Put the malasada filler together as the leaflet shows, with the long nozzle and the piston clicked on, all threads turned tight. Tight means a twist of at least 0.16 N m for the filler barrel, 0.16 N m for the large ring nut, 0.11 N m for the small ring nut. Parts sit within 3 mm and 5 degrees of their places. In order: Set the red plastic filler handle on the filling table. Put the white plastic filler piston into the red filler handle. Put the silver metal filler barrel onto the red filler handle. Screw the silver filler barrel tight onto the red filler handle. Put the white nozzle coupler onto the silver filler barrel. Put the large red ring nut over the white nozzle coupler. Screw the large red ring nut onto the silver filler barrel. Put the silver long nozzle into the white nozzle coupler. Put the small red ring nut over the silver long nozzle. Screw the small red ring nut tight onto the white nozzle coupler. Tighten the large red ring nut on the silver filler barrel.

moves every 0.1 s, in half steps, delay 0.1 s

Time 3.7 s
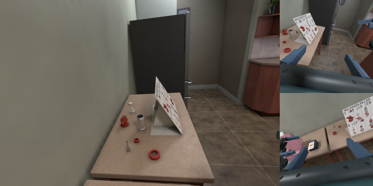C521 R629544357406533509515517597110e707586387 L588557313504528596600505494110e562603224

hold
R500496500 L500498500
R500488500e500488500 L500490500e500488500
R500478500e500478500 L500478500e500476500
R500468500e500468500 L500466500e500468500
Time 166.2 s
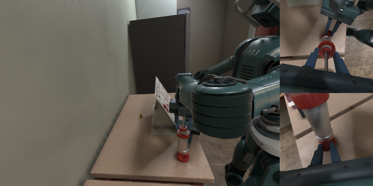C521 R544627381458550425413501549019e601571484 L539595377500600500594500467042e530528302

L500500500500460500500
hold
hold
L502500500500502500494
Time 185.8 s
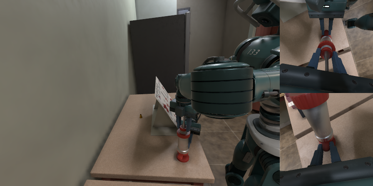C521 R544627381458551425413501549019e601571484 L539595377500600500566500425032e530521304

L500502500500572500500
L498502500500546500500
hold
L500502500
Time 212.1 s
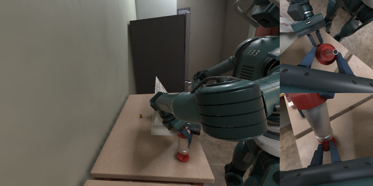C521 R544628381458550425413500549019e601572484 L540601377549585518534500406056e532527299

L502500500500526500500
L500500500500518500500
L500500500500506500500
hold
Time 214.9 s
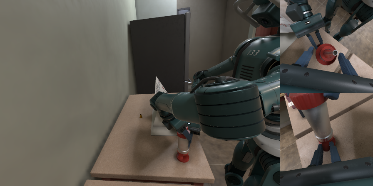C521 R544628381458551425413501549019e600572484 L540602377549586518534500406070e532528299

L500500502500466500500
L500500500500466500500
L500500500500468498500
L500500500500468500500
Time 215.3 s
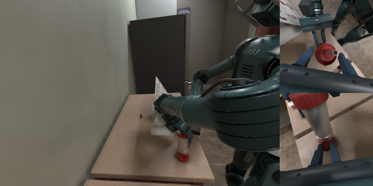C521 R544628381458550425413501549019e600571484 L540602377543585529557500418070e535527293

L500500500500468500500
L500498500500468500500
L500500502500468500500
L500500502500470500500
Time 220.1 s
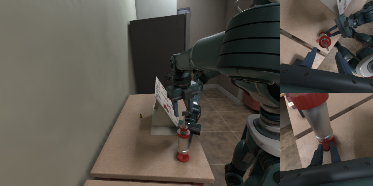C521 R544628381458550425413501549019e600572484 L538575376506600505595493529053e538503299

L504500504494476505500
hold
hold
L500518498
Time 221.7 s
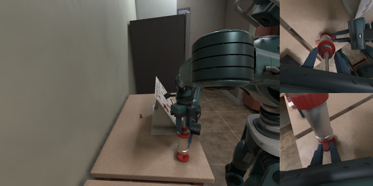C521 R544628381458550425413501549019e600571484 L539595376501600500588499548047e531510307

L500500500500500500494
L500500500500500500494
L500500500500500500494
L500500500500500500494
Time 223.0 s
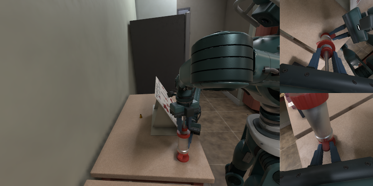C521 R544628381457550425413501550019e601572484 L539596376501600500597500525032e531511307

L500500500502536500500
L500500500500526500500
hold
hold
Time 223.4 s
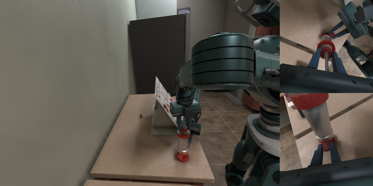C521 R544627381457551425413501550019e601572484 L539596376500600500600500509032e531511307

hold
L500500500502520500500e502494502
L500500500502536500500
L502500502500526500500
L502500502
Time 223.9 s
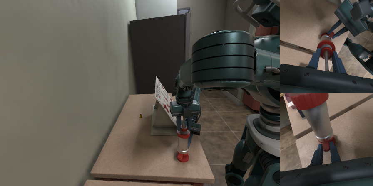C521 R544627381457550425413501550019e601572484 L539596376500600500600500496032e531511307

hold
hold
R500498498500498500525 L500500500500502500521
hold
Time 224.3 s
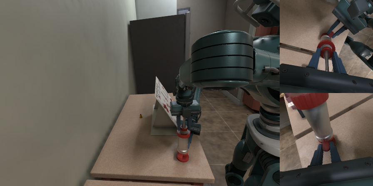C521 R544627382457550425413501550019e601572484 L539596376500600500600500492032e531510307

hold
hold
hold
hold
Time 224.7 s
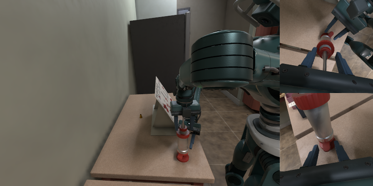C521 R544627381457550425413501549044e601572484 L539596376500600500600500492053e531510307

R505496508 L500488500
R510486519 L500468500
R517472531 L502442500
R524460540 L502420500
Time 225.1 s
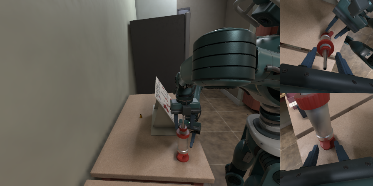C521 R545626383457550425413501549044e602570486 L539592376500600500600500492053e532509306

R524452538 L511416493
R517446531 L528428481500502498500e527472469
R510448519 L538448474
R507460511 L534468477500500500500
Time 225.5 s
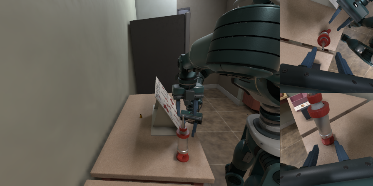C521 R550615391457550425413500550044e606563495 L542575374500600500600500491053e537503301

R505476506 L525484484
hold
hold
hold
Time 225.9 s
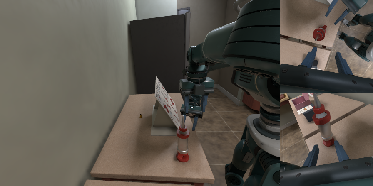C521 R551610393457550425413501549044e607559498 L547570370500600500600500491053e540502296

R500500500
hold
hold
hold
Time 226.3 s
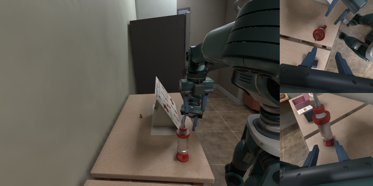C521 R551610393457550425413501549044e607559498 L547571371500600500600500491053e540502296

hold
hold
hold
hold
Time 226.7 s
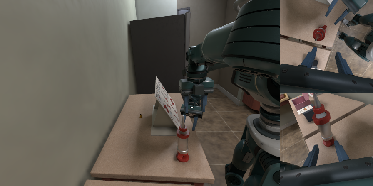C521 R551610393457550425413501549044e607559498 L547571371500600500600500491053e540502296

done
